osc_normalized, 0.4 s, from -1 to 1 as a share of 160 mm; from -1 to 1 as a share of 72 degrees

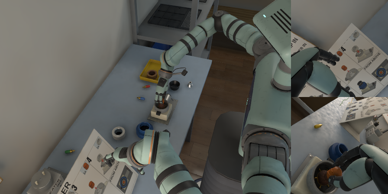R 434 -144 100, 0 -2 -100, 18 98 -2, 13, tips 13 27 104, 20 53 105, 4 52 106. L 382 327 308, 0 0 -100, -100 0 0, 81, tips 13 10 103, 18 -89 104, 3 -90 105. Base. Camera 169 637 990, 28 -63 -73, -93 -37 -4

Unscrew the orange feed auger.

[-0.002, 0.007, 0.009, 0.008, 0.008, 0.660, 1.00, 0.000, 0.000, 0.000, 0.000, 0.000, 0.000, 0.000, 0.000, 0.000, 0.004, -0.003, -0.001, 0.000, 0.000, 0.000, -1.00, 0.000, 0.000, 0.000, 0.000, 0.000, 0.000, 0.000, 0.000, 0.000, 0.000, 0.000, 0.000]
